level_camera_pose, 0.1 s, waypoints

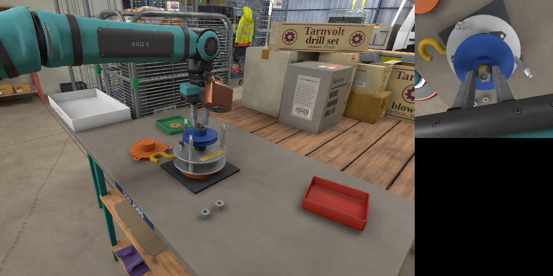R -16 279 693, 1 100 1, 88 -1 47, 27. Base. Camera 454, 1 43 90, 100 -2 0
R496570423501600501588499547027 B500500500

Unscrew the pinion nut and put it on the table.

R496570423500600500600500508009
